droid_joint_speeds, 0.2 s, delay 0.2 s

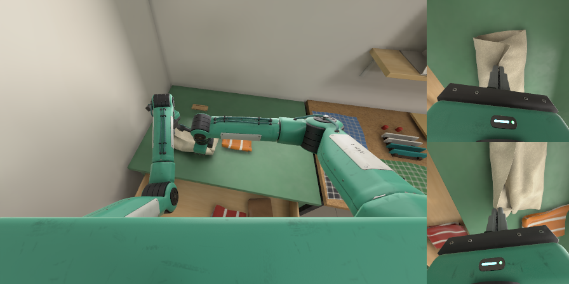R joints 64 13 -91 94 56 -82 5, 526 49 863, 15 4 -99, 97 -21 14, 2. L joints 30 -11 7 80 -16 -107 51, 646 212 838, 2 3 -100, 84 -55 0, 2. Torso joints 725. Base. Head 0 55. Camera 128 0 1505, 57 0 -82, 0 -100 0

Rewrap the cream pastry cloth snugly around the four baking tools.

[0.00, 0.00, 0.00, 0.00, 0.00, 0.00, 0.00, 0.96, -0.03, -0.02, 0.02, 0.13, -0.02, -0.05, 0.06, 0.96, 0.000, 0.000, 0.000, 0.00, 0.00, 0.00]
